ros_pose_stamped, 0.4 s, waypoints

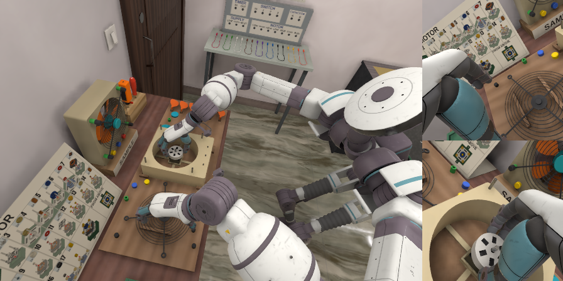R 819 -189 905, -1 1 -100, 100 0 -1, 58, tips 21 18 153, 34 97 155, 9 97 154. L 863 164 1017, 0 0 -100, -94 34 0, 119, tips 22 14 152, 30 -130 154, 6 -130 154. Base. Camera 860 443 1697, -20 -64 -74, -98 17 11
right_pose: {position: {x: 0.8188, y: -0.1888, z: 0.9051}, orientation: {x: -0.708, y: -0.706, z: -0.001, w: 0.006}}
right_gripper: {position: 0.0584}
right_thumb: {thumb_x: 0.0208, thumb_y: 0.0180, thumb_z: 0.1530}
right_index: {index_x: 0.0337, index_y: 0.0966, index_z: 0.1547}
right_middle: {middle_x: 0.0087, middle_y: 0.0969, middle_z: 0.1544}
left_pose: {position: {x: 0.8630, y: 0.1642, z: 1.0174}, orientation: {x: -0.572, y: 0.820, z: 0.000, w: 0.002}}
left_gripper: {position: 0.1190}
left_thumb: {thumb_x: 0.0215, thumb_y: 0.0136, thumb_z: 0.1519}
left_index: {index_x: 0.0299, index_y: -0.1297, index_z: 0.1536}
left_middle: {middle_x: 0.0058, middle_y: -0.1302, middle_z: 0.1545}
base: {forward: 0.0000, left: 0.0000, turn_left: 0.000}

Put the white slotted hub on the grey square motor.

right_pose: {position: {x: 0.8188, y: -0.1888, z: 0.8951}, orientation: {x: -0.711, y: -0.704, z: 0.003, w: -0.001}}
right_gripper: {position: 0.0441}
right_thumb: {thumb_x: 0.0223, thumb_y: 0.0369, thumb_z: 0.1502}
right_index: {index_x: 0.0326, index_y: 0.0873, index_z: 0.1537}
right_middle: {middle_x: 0.0094, middle_y: 0.0878, middle_z: 0.1524}
left_pose: {position: {x: 0.8630, y: 0.1650, z: 1.0170}, orientation: {x: -0.578, y: 0.816, z: -0.001, w: 0.003}}
base: {forward: -0.0006, left: 0.0000, turn_left: 0.000}
